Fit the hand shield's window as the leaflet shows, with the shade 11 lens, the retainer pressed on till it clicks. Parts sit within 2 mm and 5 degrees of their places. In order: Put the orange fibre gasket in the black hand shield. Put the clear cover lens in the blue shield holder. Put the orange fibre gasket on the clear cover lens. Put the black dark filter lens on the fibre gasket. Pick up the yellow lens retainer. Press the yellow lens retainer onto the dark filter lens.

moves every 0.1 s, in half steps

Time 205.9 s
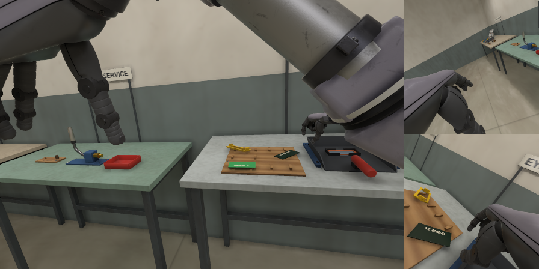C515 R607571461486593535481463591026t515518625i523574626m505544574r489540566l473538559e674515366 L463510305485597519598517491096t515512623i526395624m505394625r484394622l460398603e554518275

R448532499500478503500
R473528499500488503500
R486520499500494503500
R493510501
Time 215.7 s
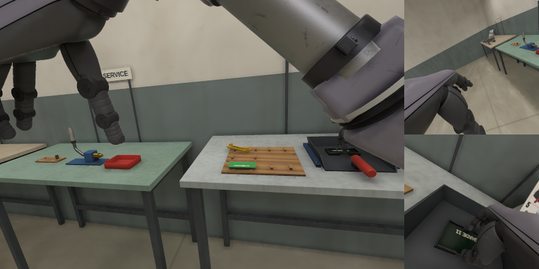C515 R647589462493600504540499591026t515518624i523574625m505544574r489540566l473538559e679508372 L463510305485597519598517491096t515512623i526395624m505394625r484394622l460398603e554518275

Rt501497501
hold
Rt500499501
R500488500t500501500
R500470500
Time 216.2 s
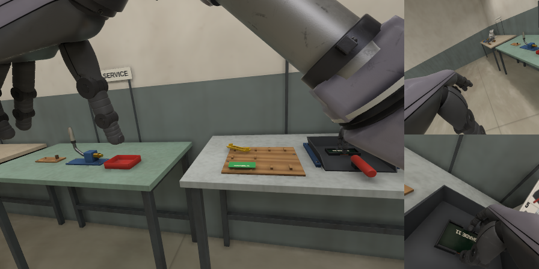C515 R647587461492600504540499591028t516517625i523574625m505544574r489540566l473538559e680507372 L463510305485597519598517491096t515512623i526395624m505394625r484394622l460398603e554518275

R501452494509500498500t499502499
R499444483522500495500t499502500
R498440463531502493500
R496436441533502493500
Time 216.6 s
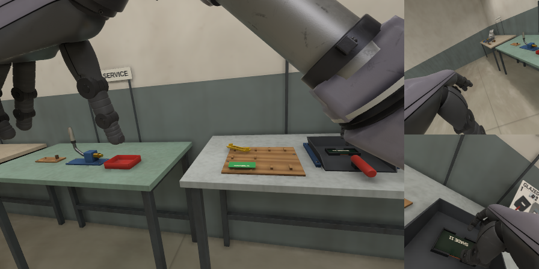C515 R647575457497598521541482590025t515519625i523574625m505544574r489540566l473538559e690501371 L463510305485597519598517491096t515512623i526395624m505394625r484394622l460398603e554518275

R495436424531500493500
R495442416526500494500
R495448424522502495500
R496454449517502496500
